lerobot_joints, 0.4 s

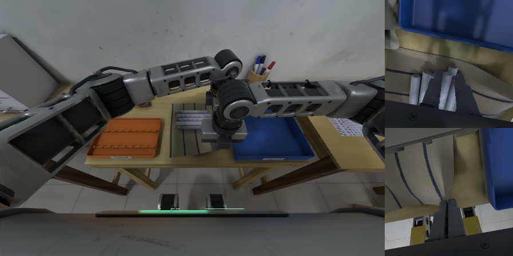R joints 73 34 -89 128 73 -91 94, 295 -79 55, 0 2 -100, 0 -100 -2, 2. L joints 72 -4 -81 72 -111 94 -17, 429 -90 47, 0 0 -100, -100 2 0, 21. Torso joints 331. Base. Head 0 56. Camera 111 0 441, 56 0 -83, 0 -100 0
{"right_j1.pos": 72.6, "right_j2.pos": 33.9, "right_j3.pos": -88.6, "right_j4.pos": 128.5, "right_j5.pos": 73.4, "right_j6.pos": -91.2, "right_j7.pos": 94.2, "right_grip.pos": 2, "left_j1.pos": 71.5, "left_j2.pos": -3.9, "left_j3.pos": -80.9, "left_j4.pos": 72.2, "left_j5.pos": -110.9, "left_j6.pos": 93.5, "left_j7.pos": -17.2, "left_grip.pos": 19, "t1.pos": 330.8, "forward.pos": 0.0, "left.pos": 0.0, "turn_left.pos": 0.0, "pan.pos": -0.1, "tilt.pos": 56.1}

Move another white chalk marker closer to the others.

{"right_j1.pos": 72.6, "right_j2.pos": 33.9, "right_j3.pos": -88.6, "right_j4.pos": 128.5, "right_j5.pos": 73.5, "right_j6.pos": -91.2, "right_j7.pos": 94.2, "right_grip.pos": 3, "left_j1.pos": 72.3, "left_j2.pos": -3.9, "left_j3.pos": -80.4, "left_j4.pos": 72.6, "left_j5.pos": -110.3, "left_j6.pos": 94.4, "left_j7.pos": -17.0, "left_grip.pos": 19, "t1.pos": 330.7, "forward.pos": 0.0, "left.pos": 0.0, "turn_left.pos": 0.0, "pan.pos": -0.2, "tilt.pos": 56.0}
